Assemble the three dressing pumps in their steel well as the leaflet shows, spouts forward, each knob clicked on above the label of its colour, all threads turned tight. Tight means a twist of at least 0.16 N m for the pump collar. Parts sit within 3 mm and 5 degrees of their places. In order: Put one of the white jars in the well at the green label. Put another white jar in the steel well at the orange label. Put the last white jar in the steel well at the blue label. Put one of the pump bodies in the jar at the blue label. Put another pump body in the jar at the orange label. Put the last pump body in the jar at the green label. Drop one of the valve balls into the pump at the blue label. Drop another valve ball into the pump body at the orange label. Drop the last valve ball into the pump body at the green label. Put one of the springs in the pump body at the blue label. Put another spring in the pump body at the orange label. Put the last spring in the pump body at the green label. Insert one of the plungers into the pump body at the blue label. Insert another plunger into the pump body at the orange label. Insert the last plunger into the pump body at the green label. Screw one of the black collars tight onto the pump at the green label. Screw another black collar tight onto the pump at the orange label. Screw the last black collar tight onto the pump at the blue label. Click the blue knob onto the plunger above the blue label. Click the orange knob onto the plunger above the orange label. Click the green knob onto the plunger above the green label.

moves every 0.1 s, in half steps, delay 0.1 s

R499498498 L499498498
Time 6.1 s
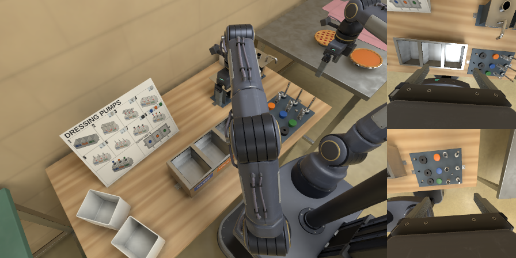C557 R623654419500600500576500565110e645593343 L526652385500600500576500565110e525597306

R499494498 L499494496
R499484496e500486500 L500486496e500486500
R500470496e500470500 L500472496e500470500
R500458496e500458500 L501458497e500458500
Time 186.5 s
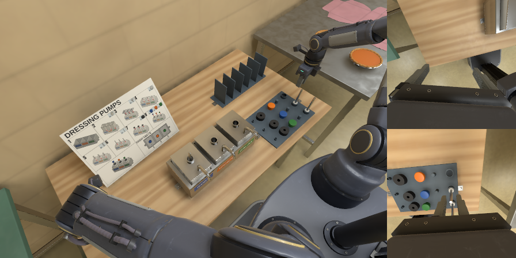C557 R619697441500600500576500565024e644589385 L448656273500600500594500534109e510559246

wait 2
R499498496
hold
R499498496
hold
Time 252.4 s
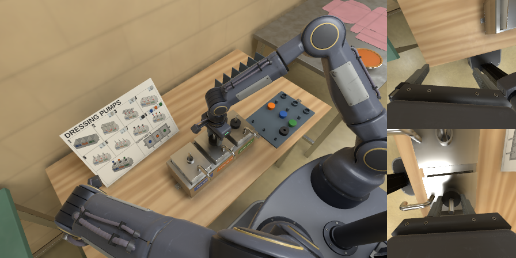C557 R511691361500600500453500588043e574586371 L447656272500600500594500534109e511559246

R503500497500616500500e487482473
R501500497500616500500
R501500497500614500500
R499500498500614500500
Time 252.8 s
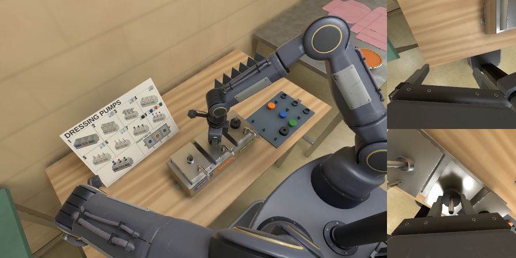C557 R511691360500600500533500595043e572582365 L447656272500600500594500534109e510558246

R499500498500614500500
R499500498500612500500
R499500498500612500500
R500500500500612500500
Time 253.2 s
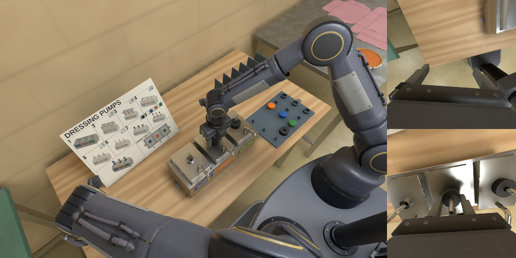C557 R511691360500600500592500540043e568579356 L447656272500600500594500534109e510559246

R498500501500612500500
R499500503500614500500e485496467
R499500503500612500500
R499500503500614500500
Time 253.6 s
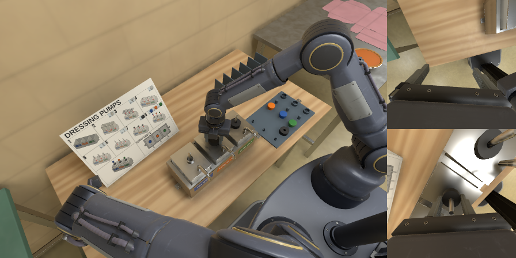C557 R510691360500600500592500460043e565578348 L447656272500600500594500534109e510559246

R501500502500612500500
R501500502500616500500
R501500504500610500500
R503500503500596500500
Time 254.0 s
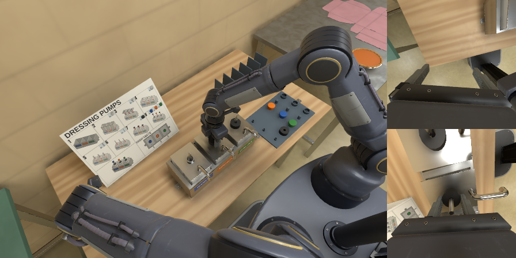C557 R509691360500600500543500410043e562577341 L447656272500600500594500534109e510559246

R503500501500572500510
R503500501500542500507
R502500499500516500500
hold
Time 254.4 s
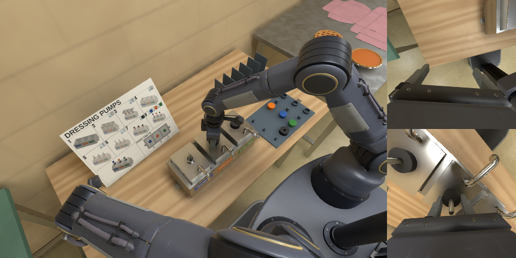C557 R509691361500600500489500401043e560578335 L447656272500600500594500534109e510558246

hold
hold
R504498500500494500500
R504498500500472500500
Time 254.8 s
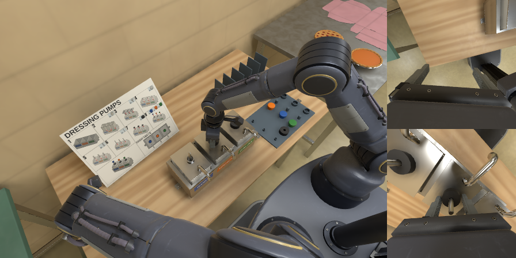C557 R509691361500600500489500401050e560578335 L447656272500600500594500534109e510559246

R504498500500444500500
R503498501500416500500
R502498499500398500500
R502498499501390502500
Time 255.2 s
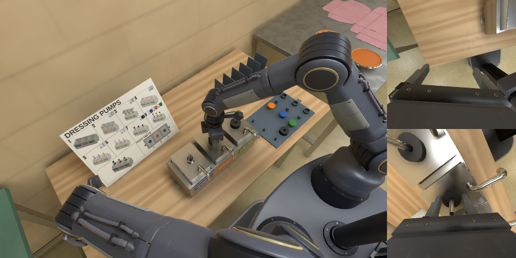C557 R509691361501600500534500406050e562578341 L447656272500600500594500534109e510558246

R504498499499386503500
R504498500498386501500
R504500500500386500500
R502500499500388500500
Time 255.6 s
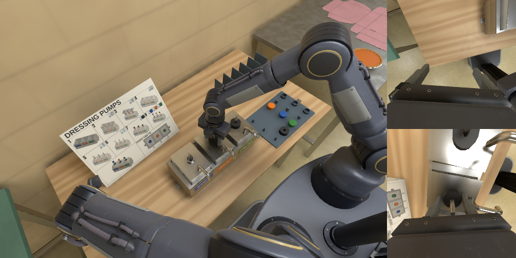C557 R510691361500600500592500461050e565578350 L447656272500600500594500534109e510558246

R504498499500386500500
R504498500500386500500
R504498500500388500500
R502498499500388500500
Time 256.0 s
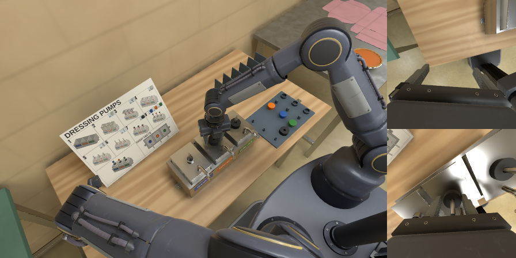C557 R510691361500600500591500542050e568580358 L447656272500600500594500534109e510558246

R502498499500388500500e514518542
R504500499500388500500
R504500500500386500500
R504500499500386500500
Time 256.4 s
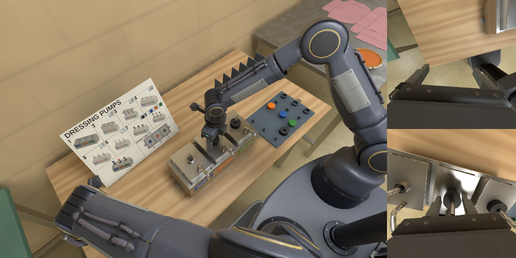C557 R510691361500600500532500595050e571584366 L447656272500600500594500534109e510559246

R504500499500388500500
R504500499500388500500
R504498500500388500500
R504498500500386500500
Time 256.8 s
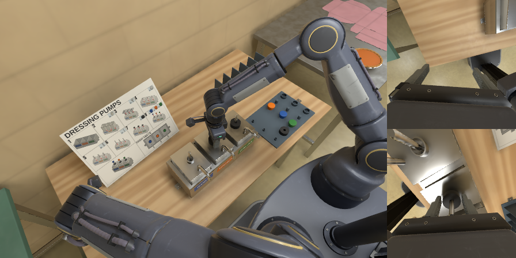C557 R510691361501600500452500588050e573588372 L447656272500600500594500534109e510559246

R503498501498388501500e511528534
R502500499498388501500
R503500501500386500500
R504498499501384502500
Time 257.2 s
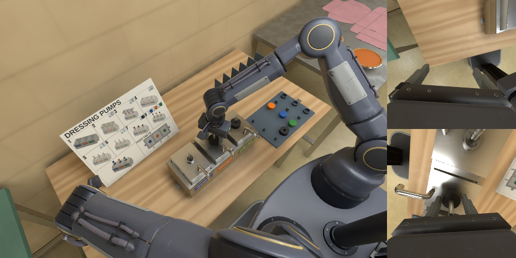C557 R510691361501600500403501525050e575593378 L447656272500600500594500534109e510559246

R504498499501388502500
R504500499500388500500
R502500499500386500500e507532525
R503498501500388500500
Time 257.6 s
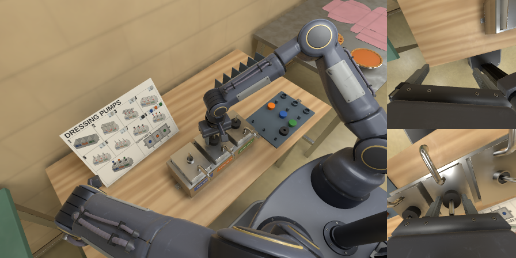C557 R510691361500600500416501445050e577598383 L447656272500600500594500534109e510559246

R504498500500392500500
R504498499500404500500
R504500499498428501500
R502500499498458501500
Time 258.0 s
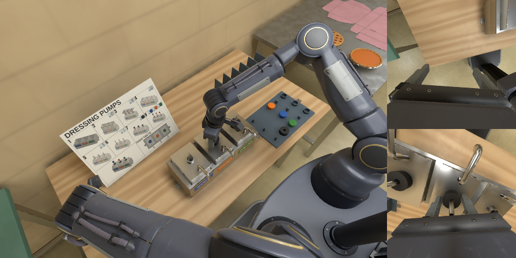C557 R511691361501600500473501404050e578602386 L447656272500600500594500534109e510559246

hold
hold
hold
R503498501501500502480
hold
